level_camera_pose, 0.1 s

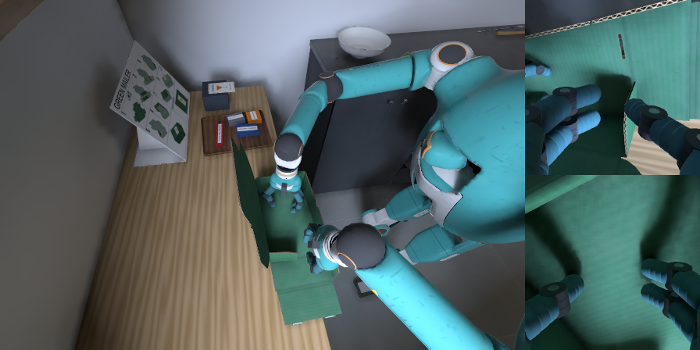R 64 688 397, 0 99 -15, 98 -3 -19, 47, tips 0 -33 145, 12 31 146, -12 32 147. L 117 597 225, -15 93 34, -11 32 -94, 19, tips 0 19 146, 12 -18 147, -12 -18 146. Base. Camera 1508, 0 80 60, 100 0 0
R516672349500599485598497481047t500500500i500500500m500500500 L529649306485593534489532406019t500500500i500500500m500500500 B500500500

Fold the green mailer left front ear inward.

R516676349501599485598496481054t500493502i500501501 L529649306485593534490533406019m500500499
